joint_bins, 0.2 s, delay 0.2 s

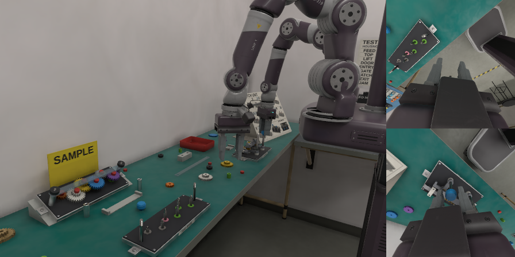R joints 18 29 34 104 2 12 112, 371 -288 109, 0 1 -100, -75 66 0, 37. L joints 29 1 49 111 0 19 -79, 293 320 176, 0 0 -100, -77 -64 0, 41. Torso joints 789. Base. Camera -14 1056 450, 50 -83 -24, -85 -52 4

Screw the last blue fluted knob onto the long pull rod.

142 103 130 152 123 127 88 100 132 162 119 91 130 139 171 110 128 128 128 128
